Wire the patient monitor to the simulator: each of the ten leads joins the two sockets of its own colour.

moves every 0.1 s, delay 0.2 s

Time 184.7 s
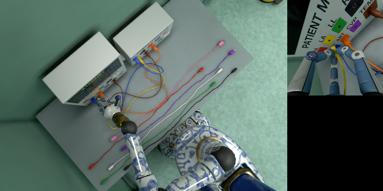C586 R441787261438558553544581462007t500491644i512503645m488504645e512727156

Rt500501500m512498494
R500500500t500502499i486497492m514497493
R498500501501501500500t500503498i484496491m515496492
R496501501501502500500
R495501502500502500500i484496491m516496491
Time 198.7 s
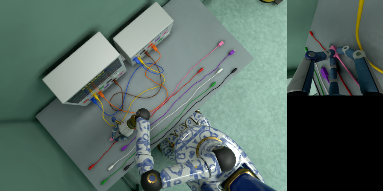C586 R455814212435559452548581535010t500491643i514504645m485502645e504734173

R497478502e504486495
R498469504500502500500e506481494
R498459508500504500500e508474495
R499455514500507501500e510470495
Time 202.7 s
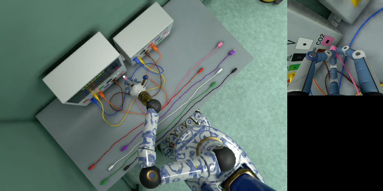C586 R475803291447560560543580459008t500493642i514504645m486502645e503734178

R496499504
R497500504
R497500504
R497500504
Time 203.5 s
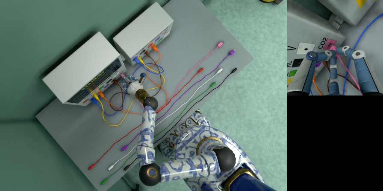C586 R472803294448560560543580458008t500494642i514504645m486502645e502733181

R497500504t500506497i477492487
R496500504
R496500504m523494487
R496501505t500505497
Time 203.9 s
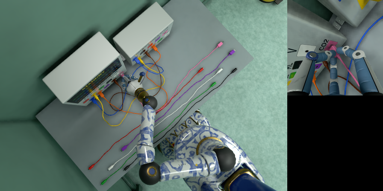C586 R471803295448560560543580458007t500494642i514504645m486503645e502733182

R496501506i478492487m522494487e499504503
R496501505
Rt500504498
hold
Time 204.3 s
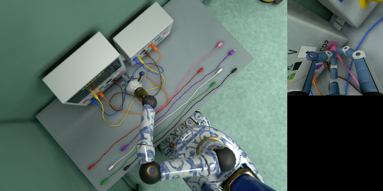C586 R471803296448560560543580458007t500495641i514505645m486504645e502733183

hold
hold
R497501504m523494488
R496501504t500503498i483494490m517494491
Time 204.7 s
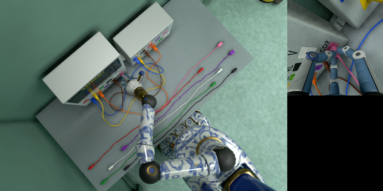C586 R471803296448560560543580458007t500495642i514505645m486503645e502733183

R498500502t500501499i494498497m506498497
R501499500t500499500i501500500m499500500
R502498499t500498500i501500500m499501500
R502498499t500498500i501501500m499501500
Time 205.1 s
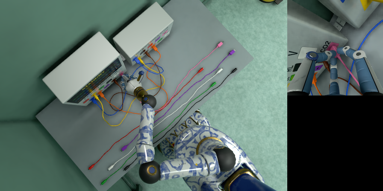C586 R470802296448560560543580458008t500494642i514506645m485504645e502733184

R502498498t500497500i501501500m499501499
R503498497t500492501i504503500m496504499
R505497494t500489503i504504500m496506500
R507496491t500490504i503504501m497506501
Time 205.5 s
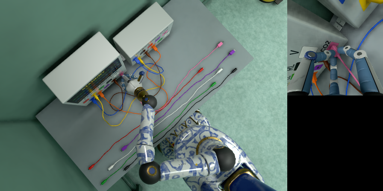C586 R471802296448560560543580458013t500491642i516506646m482505645e502732183

R512494484t500493503m500503501e503496484
R515490476500498500500t500495502i501502501e505494477
R510481467500494500500m501501501
R501473461500490500500t500500501i498500500m501500501
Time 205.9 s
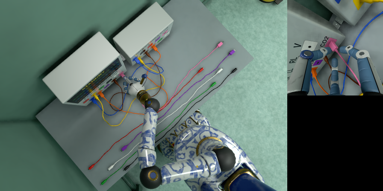C586 R475800291448560560543580458028t500480646i519510646m480511646e503731179

R491473457500486500500t500502499i497498498m502499499
R484480454499483500500t500508497i489494495m510495495e515481476
R479490452499481500500t500503499i497498499m504498498e512490479
R478498452499480501500t500507497i492495496m510495496e509496482
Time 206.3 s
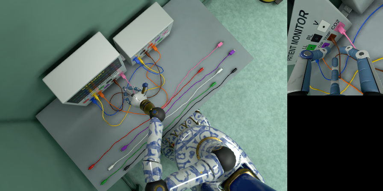C586 R474790274439560551549580465025t500480646i517510646m481510646e508722167

R478502452500480501500t500496502i505503503m496502503e508499484
R477504451500479500500e507500485
R477504450499479500500e507499485
R478504451499480501500e506501488
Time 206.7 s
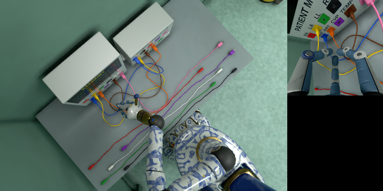C586 R465789253427560532556580480016t500483645i513507644m487508644e513720159

R478503452499480501500e505502490
R477503452499480500500e505501490
R479504454499480500500e503502493
R480505455499480500500e501504496
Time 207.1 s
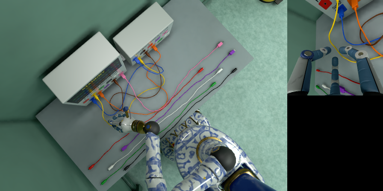C586 R455791232420560510560580496024t500480646i517510646m483510647e516720153

R481506458499480500500e499505498
R481505459499480500500e498506500
R481505459499480500500e497506502
R481505460499481501500e496507503
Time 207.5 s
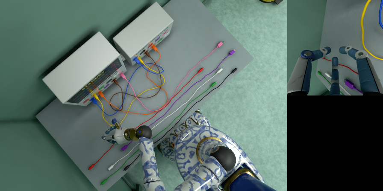C586 R446793213421560486559580512025t500480646i517510646m483510647e517722150

R481506460499481501500e496508502
R481507460499481500500e495510503
R480510458499481500500e495512502
R480514458499483500500e495514501
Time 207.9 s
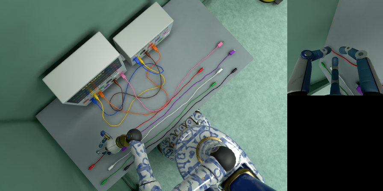C586 R438795195428559464553581527025t500480646i517510646m482510647e516725150

R482517462499488500500e497516497
R486518470500493500500
R491516478500496500500
R494510486500498501500
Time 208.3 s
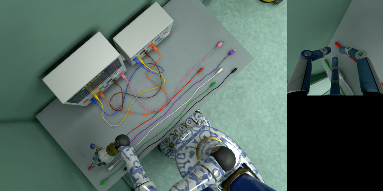C586 R430802178437559449546581537025t500480646i517510646m483510647e514730150

R497505493
R499502498
hold
hold
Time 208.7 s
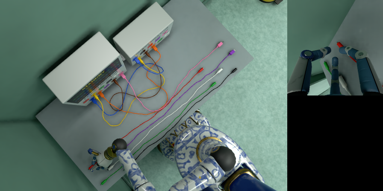C586 R428805173438559448545581538025t500480646i517510646m483510647e514733149

R497502500
R493506499
R490510499
R489511498
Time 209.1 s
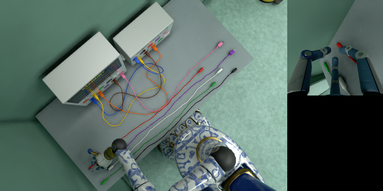C586 R427806173438559448545581538025t500480646i517510646m483510647e514734149

R491511498e496513503
R494511498500500500500
R497508498
R499506499t500502500i498499500m502499500
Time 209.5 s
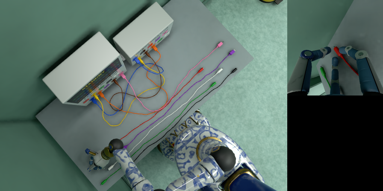C586 R423811172439559448545581538025t500480646i517510646m483510647e512738151

R500506500t500505500i496498500m504498500
R500507500i496498500
R500506500t500505500i496499500m504499500
R500506500t500505500i496501501m504501501
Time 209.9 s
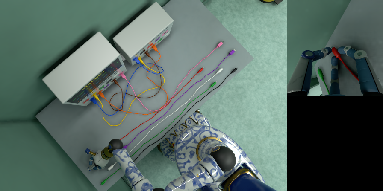C586 R422814172438559448545581538018t500483646i515506646m485506646e511740152

Rt500503500i500504501m500504501
R500505499t500502499i496503499m504503499
R500505499t500504497i492501497m508501497
Rt500506496i489499496m511500496
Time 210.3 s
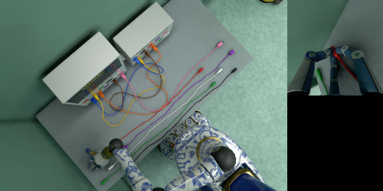C586 R422815172438559448545581538011t500487647i513502645m487502646e511741152

R500501500i490500496m510500496
R500497500
R500493500
R500489500i490499496e502494498
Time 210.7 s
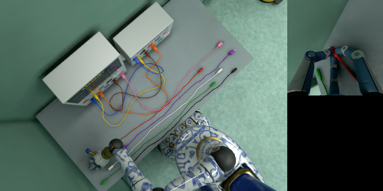C586 R422815172438559448545581538008t500488645i512502645m488502645e511741152

R500487500t500501499i489498495m510498495e502494498
R500488500t500501500e502494498
R500492500e501497499
Rt500501500
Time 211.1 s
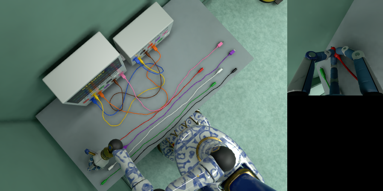C586 R422811172438559448545581538007t500491644i512503645m488503645e512738151

hold
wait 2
R500494501
R499487502500501500500
R497478503500502500500
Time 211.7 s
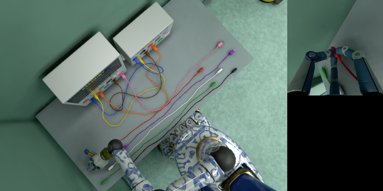C586 R422809172439559448545581538007t500490644i512503645m488503645e512738151

R496470506500503500500e504484499
R497463514500507500500i488498494e505480499
R498461523500511500500t501500500m511498495e507477499
R500469531500515500500e507480499
